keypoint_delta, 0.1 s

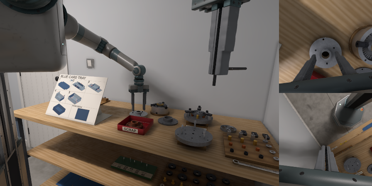R 155 19 318, 0 100 0, -42 0 91, 4. L -2 338 1041, 0 100 0, 95 0 31, 66. Base. Camera 390, 0 21 98, 100 -1 0

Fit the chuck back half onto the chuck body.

R500500500498500505502500496 L500518500 B500500500
